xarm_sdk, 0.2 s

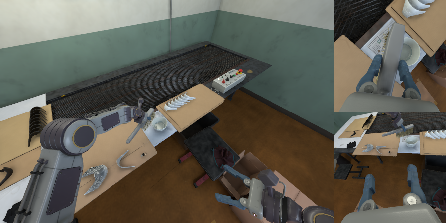R 343 -108 324, 18 84 -52, 98 -19 3, 72. L 573 319 146, 52 -1 -86, -2 -100 0, 35. Base. Camera 231 30 715, 59 25 -77, 38 -92 0
right.set_servo_cartesian([343.0, -107.5, 324.0, 176.9, -58.9, 81.5])
right.set_gripper_position(850)
left.set_servo_cartesian([573.1, 318.7, 146.1, -179.9, -31.0, -1.0])
left.set_gripper_position(414)
base.move(0.0, 0.0, 0.0)

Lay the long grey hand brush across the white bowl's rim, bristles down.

right.set_servo_cartesian([343.5, -108.0, 324.4, 176.8, -58.9, 81.6])
left.set_servo_cartesian([605.6, 279.1, 144.1, -179.8, -31.2, -1.1])
left.set_gripper_position(0)
base.move(0.0, -0.1, 0.0)
